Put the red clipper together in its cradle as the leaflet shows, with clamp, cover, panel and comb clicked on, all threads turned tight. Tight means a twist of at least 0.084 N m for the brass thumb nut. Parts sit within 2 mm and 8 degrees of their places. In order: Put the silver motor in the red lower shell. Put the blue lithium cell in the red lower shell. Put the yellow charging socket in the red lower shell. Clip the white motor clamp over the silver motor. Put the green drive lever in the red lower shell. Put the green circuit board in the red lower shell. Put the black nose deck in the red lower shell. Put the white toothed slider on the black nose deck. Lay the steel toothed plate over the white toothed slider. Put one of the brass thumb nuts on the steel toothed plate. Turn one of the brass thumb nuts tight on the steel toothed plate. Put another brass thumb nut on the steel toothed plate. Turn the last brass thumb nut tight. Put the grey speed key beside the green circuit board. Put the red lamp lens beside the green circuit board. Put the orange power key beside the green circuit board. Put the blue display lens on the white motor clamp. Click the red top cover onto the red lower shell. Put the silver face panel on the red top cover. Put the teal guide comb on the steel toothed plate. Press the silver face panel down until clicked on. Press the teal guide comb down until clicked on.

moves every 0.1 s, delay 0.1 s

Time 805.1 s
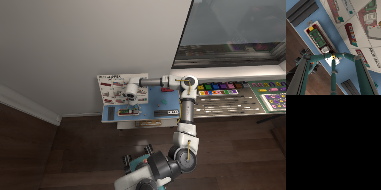C559 R477734356499600500581500559016t500485699i512507700m488508699e563639350 E478560

R499498499500434500500e503505500
R500499499500434500500
R500499499500434500500
R500500498500434500500e502505500
R499499499500434500500
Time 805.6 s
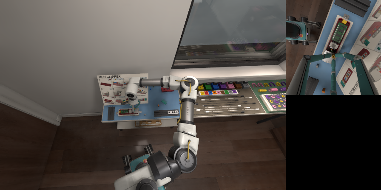C559 R477734356499600500496500600016t500485699i512507700m488508699e564641350 E478560

R499500499500435500500
R499502498500435500500e502504500
R500504498500434500500
R499503499500445500500t500504500i495498500m504497500
R499502499500466500500
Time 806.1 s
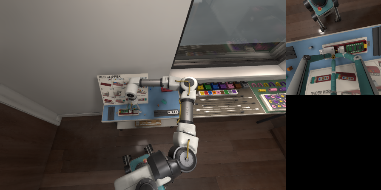C559 R477736356500600499412500547015t500486699i512506700m488507699e563644351 E478560

Rt500504500i495497500
Rt500501500i498499499m501499500
Rt500505498i493496497m506497498
Rt500509496i488493494m511494495
Rt500511496i485491494m514492494
Ri486491494
Rt500508497i489492495m511494495
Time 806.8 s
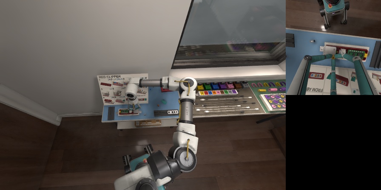C559 R477736356500600499406500535008t500489699i508506699m491505699e563644351 E478560

R500500498t500506498i492493496m509495496
hold
Rm509495497
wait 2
R500499499500522500500
R500499499500544500500t500508497i490491495m512493495
R500499499500559500500t500509497i488491495m513492495e500498500
R499500499500564500500t500507498i491494497m508494497
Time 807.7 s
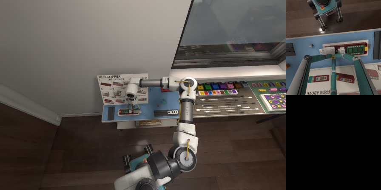C559 R477736356499600499428500569008t500489699i509504699m493506699e563644351 E478560

R499499498500565500500m507493497
R499499498500566500500t500508498i489494496m508492496e502496499
R499499498500566500500t500509497i487494495m509491495
R499500498500566500500t500510496i486493494m511490494
R499500498500566500500
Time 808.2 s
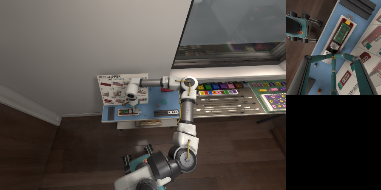C559 R477736356499600500506500600008t500489699i509505699m492506699e563642350 E478560

R499500498500566500500m511490495e499498500
R499499499500566500500t500510497i487492495
R499499499500566500500
R499499499500566500500e500495499
R499499499500566500500
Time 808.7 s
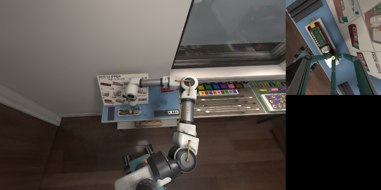C559 R477736356499600500591500542007t500489699i508505699m492505699e563640350 E478560

R499499499500566500500
R499500498500566499500t500506498i491494496m507492496
R499499499500566499500t500507498i490493496m508491496e498495500
R499499499500566500500t500509497i488493495m510490495
R499499499500566500500t500510497i487492495m511490495
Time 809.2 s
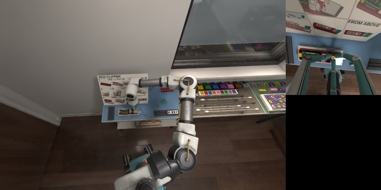C559 R477736356500600500585500448008t500489699i509505699m492505699e561638350 E478560

R499499499500566500500
R499499499500566500500e497497500
R499499499500566499500
R499499499500566499500
R499499499500566500500
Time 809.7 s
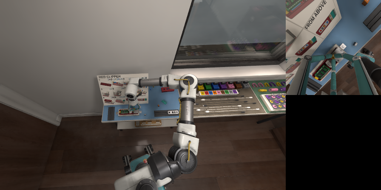C559 R477735355501600500504500400008t500489699i509504699m492505699e561635350 E478560

R500500499500566500500e501496499
R500500499500566500500
R500500499500566499500
R500500499500566499500e499494499
R500499499500566500500
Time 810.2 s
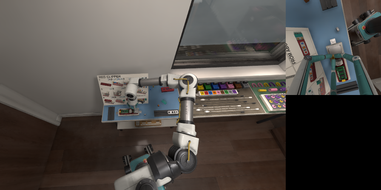C559 R477736356501600499425500433007t500489699i508504699m492505699e560635350 E478560

R500499499500563500500
R500500499500544500500t500509497i489494496m508490496
R500499499500524500500t500507498i492495497m506492497
Rt500508498i491495497m507491497
Rt500509497i489494496m509491496
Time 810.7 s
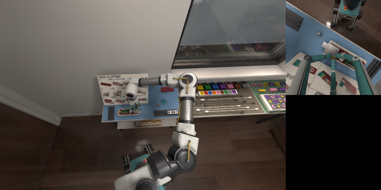C559 R477737357500600499400500496008t500489699i508505699m491504699e560633350 E478560

Rt500508498i492495497m507492497
hold
Rt500504499i496497498m504496498
Rt500500499i499500500m501500500
R499500499t500499500i501500500m499500500
Rt500498500i501501500m498500500
Rt500498500i502501500m498500500
hold
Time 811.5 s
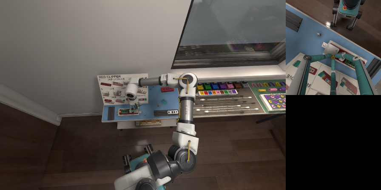C559 R477737357500600499400500496012t500486699i510506700m489505699e560633350 E478560

R499497499500488500500m499501500
R499495499500467500500i502501500
R500494499500449500500m499501500e503502500
R500494498501439500500m499501500
R500495498501435500500
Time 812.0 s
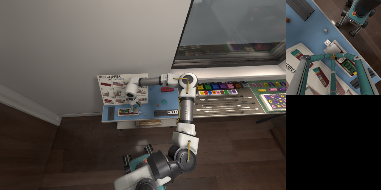C559 R477735356500600499414500449016t500486699i512507700m488506699e560633350 E478560

R499496498500434500500
R499498499500434500500
R500499499500434500500e501506501
R500499499500434500500
R500498498501434500500
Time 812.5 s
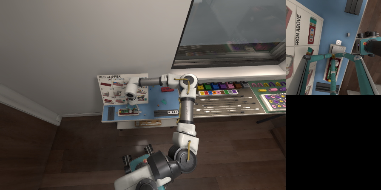C559 R477734356501600500494500400016t500486699i513508700m487507699e561635350 E478560

R499498498501434500500
R500499498500434500500e503504500
R500499499500434500500
R500499500500434500500
R500499499500434500500
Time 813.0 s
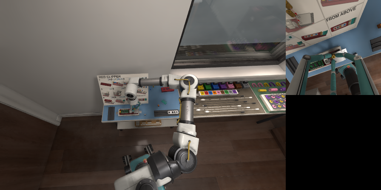C559 R477734356500600501580500440016t500486699i513508700m487507699e562637350 E478560

R500499499500434500500e504506500
R499499498500434500500
R499499498500434500500
R499499498500434500500
R500499499500434501500e506505499
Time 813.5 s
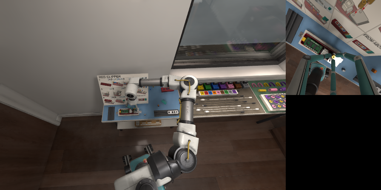C559 R477734356500600501595500532016t500486699i513508700m487507699e563640350 E478560

R500499499500434501500
R500499499500434500500
R500499499500434500500
R499499499500434500500e503503500
R499499499500434500500
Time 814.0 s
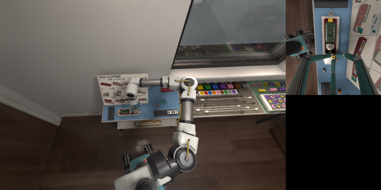C559 R477735356499600500526500597016t500486699i513508700m487507699e564642351 E478560

R499499499500434500500
R499499499500434500500
R500500499500435500500e503504500
R500501499500435500500
R500503499500434500500
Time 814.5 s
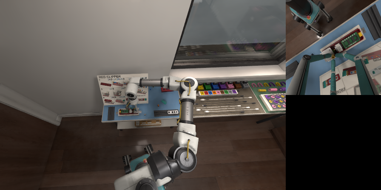C559 R477735356499600499442500581016t500486699i513508700m487507699e564643350 E478560

R499504499500445500500t500504501i495497500m505498500
R499502499500466500500
Rt500504500i495497500
Ri498498499m502499499
Rt500506498i493495497m507496497
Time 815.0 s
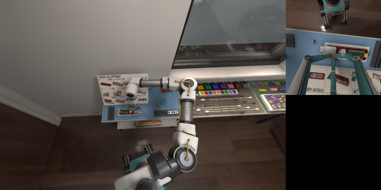C559 R477736356500600499406500535010t500488700i509506700m490506700e563645351 E478560

Rt500510496i488493494m512493494
Rt500512495i486492493m515492494
Ri486492494
R500499498
R500500498
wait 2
R500500499500521500500e503498499
R500500499500542500500
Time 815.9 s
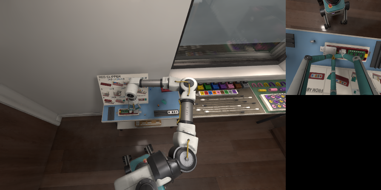C559 R477736356500600499409500541008t500490699i508505699m491505699e563645351 E478560

R500499499500558500500
R500499499500562500500
R499499499500564500500t500507498i487496495m511490495e500498500
R499499498500564500500t500505499i488498496m508491496
R499499498500564499500
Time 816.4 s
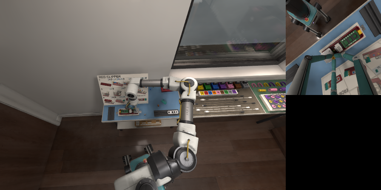C559 R477736356499600499466500594008t500490699i509504699m492506699e564644351 E478560

R500499498500564500500t500506498e502496499
R500500498500564500500t500507498i488497496m510492496
R500500498500564500500t500508497i487497495
R500500499500564500500t500509497i486496495m512491495
R499500499500564499500t500510497i484495494m513490494e500497500
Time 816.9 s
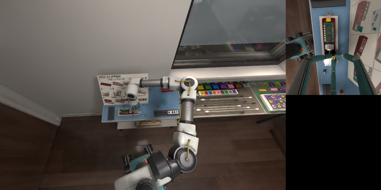C559 R477736356499600500556500583008t500490699i509505699m491506699e564642350 E478560

R499499499500564499500m514490494
R499499499500564500500m513490494
R499499499500564500500e499497500
R500499498500564500500
R499499498500565500500
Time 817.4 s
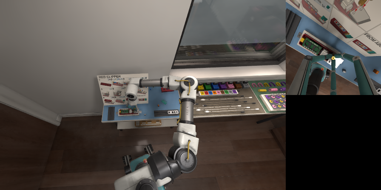C559 R477735356500600500600500493008t500490699i508505699m491506699e563639350 E478560

R499499498500565500500
R499499498500564499500e497497500
R499500499500564499500i484496495
R499499499500564499500
R499500499501561500500t500506498i488499496m508491496e500495499
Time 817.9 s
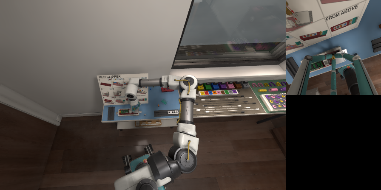C559 R477736356501600500560500420008t500490699i509505699m492506699e562639350 E478560

R500500499501543500500t500507498i486498495m509489495
R500499499500523500500
Ri486496495m508488495
Rt500509496i485495494m509487495
Rt500510496i484495494
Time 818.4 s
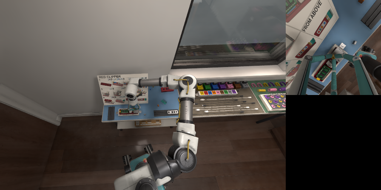C559 R477737357501600500516500401007t500489699i508506699m493506699e561638351 E478560

hold
Rt500505499i492497498m505493498
Rt500500501i501500500m500501500
Rt500499500m499501500
Rt500498500i501501500m499501500
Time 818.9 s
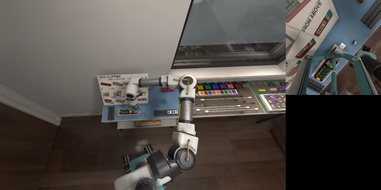C559 R477737357501600500516500401010t500488700i509506700m492508699e561638351 E478560

Ri501501500m498500500
Rt500498500i501501500
Rt500499500
hold
R499498499i502501500m499500500
R499496499i502500500m498499500
R499495499
hold
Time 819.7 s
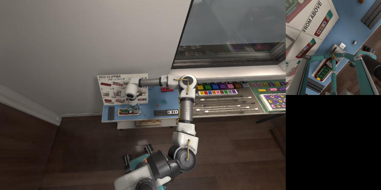C559 R477737357501600500516500401015t500486699i512508700m489507699e561638351 E478560

R500499498501490500500m499500500
R500502499501471500500
R500503499500465500500t500505500i495497500m503498500
R499502499500474500500
Rt500505500i495497500
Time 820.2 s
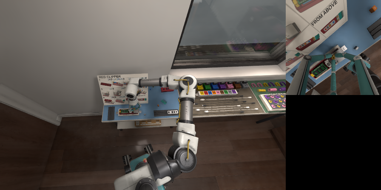C559 R477737357500600500543500410012t500488699i510506700m489506699e561639351 E478560

R499499498t500501500i497498499
Rt500507497i490494495m509495496
Rt500513495i482490492m517490493
Rt500517493i479488490m521488490
hold
Rt500510496i486493494m514492494
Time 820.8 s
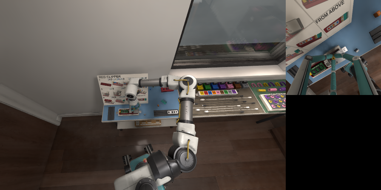C559 R476737357500600500549500413007t500491699i508504699m491506699e561640351 E478560

hold
R499500499500507500500
R499500499500518500500
R499500499500529500500e498499500
R500499498500534499500
R500499499500536499500t500511496i483494493m514489493
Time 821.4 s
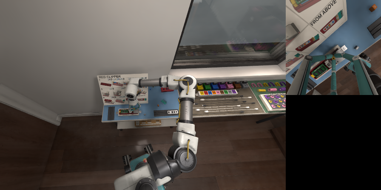C559 R476737357500600500528500404007t500491699i509503699m492507699e561639351 E478560

R500499499500536500500t500510497i483496494m512488494
R500499499500537500500i482498494m510487495
R500499498500537500500i481499494e502496499
R500499499500530500500t500512496i479498493m511485494
R499499499500518500500t500514495i478496492m513483493
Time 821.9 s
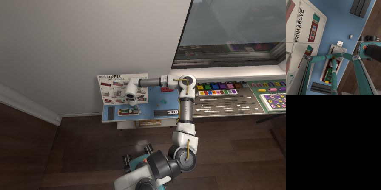C559 R477738357501600500475500403008t500490699i509503699m493508699e560638351 E478560

Rt500512495i481497493m511483493
Ri484500494m510483493
R498499499t500513495i482499493m512481492
Rt500515494i480498492m514479491
Rt500512496i485497495m513487494
Rt500504498i495500498m504494498
Rt500499500i501500500m499500500
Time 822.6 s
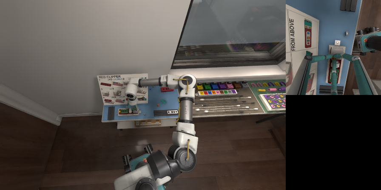C559 R476738357501600499464500407007t500490699i507502699m493508699e560638351 E478560

Rt500498500i501501500m498500500
Rt500498500i501502500m498501500
Rt500498500i501502500m497501500
Rt500498500i501502500
Rm499500500
